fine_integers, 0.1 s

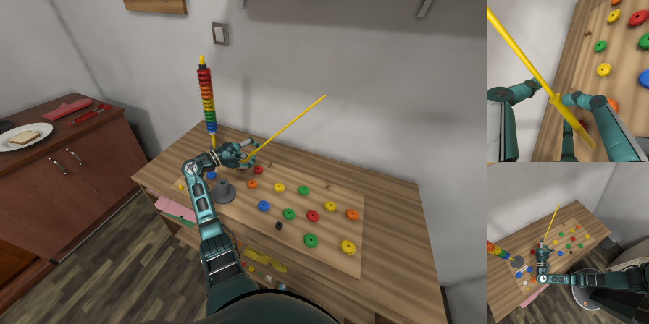R 599 202 191, 68 -56 -48, -43 22 -88, 57, tips 0 -52 152, -2 -1 144, -49 28 152. Base. Head 23 45. Camera 105 33 682, 65 28 -70, 40 -92 0
59941,20195,19145,-11389,21204,-13250,5721,0,-5189,15230,-227,-131,14379,-4867,2810,15222,0,0,0,4084,7795

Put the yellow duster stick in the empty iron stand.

57597,22181,21374,-12281,19834,-14999,5448,0,-4651,15234,-1053,-604,13757,-4145,2371,15178,-1,0,4,4083,7801
